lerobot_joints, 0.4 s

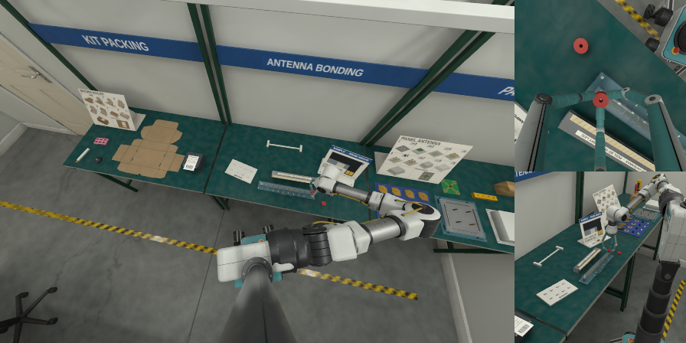R joints 16 92 -53 131 64 -61 -31, 325 -440 60, 0 0 -100, 22 98 0, 20, tips 0 -16 198, 15 9 199, -14 8 199. Torso joints 456. Base. Camera 37 -21 1159, 41 -6 -91, -16 -99 -1
{"j1.pos": 15.6, "j2.pos": 91.8, "j3.pos": -53.2, "j4.pos": 130.6, "j5.pos": 64.0, "j6.pos": -61.2, "j7.pos": -31.0, "grip.pos": 11, "thumb_x.pos": 0.0, "thumb_y.pos": -15.6, "thumb_z.pos": 198.1, "index_x.pos": 14.6, "index_y.pos": 8.9, "index_z.pos": 198.6, "middle_x.pos": -14.1, "middle_y.pos": 8.0, "middle_z.pos": 198.7, "t1.pos": 456.3, "forward.pos": 0.0, "left.pos": 0.0, "turn_left.pos": 0.0}

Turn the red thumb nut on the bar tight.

{"j1.pos": 15.7, "j2.pos": 91.9, "j3.pos": -53.3, "j4.pos": 131.0, "j5.pos": 63.5, "j6.pos": -61.3, "j7.pos": 30.8, "grip.pos": 16, "thumb_x.pos": 0.0, "thumb_y.pos": 11.4, "thumb_z.pos": 186.9, "index_x.pos": -21.3, "index_y.pos": -12.6, "index_z.pos": 179.6, "middle_x.pos": 22.3, "middle_y.pos": -10.6, "middle_z.pos": 179.7, "t1.pos": 456.3, "forward.pos": 0.0, "left.pos": 0.0, "turn_left.pos": 0.0}
